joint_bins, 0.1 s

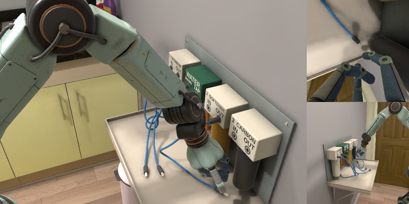R joints -6 32 104 -49 23 83, 567 -10 913, 36 -25 -90, 75 -50 44, 31, tips 0 28 102, 18 10 146, -19 10 146. Torso joints 285. Camera 270 -487 1564, 20 79 -58, 97 -26 -2

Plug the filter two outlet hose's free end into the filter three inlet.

126 131 125 127 129 131 55 128 128 128 128 128 128 128 128 128 128
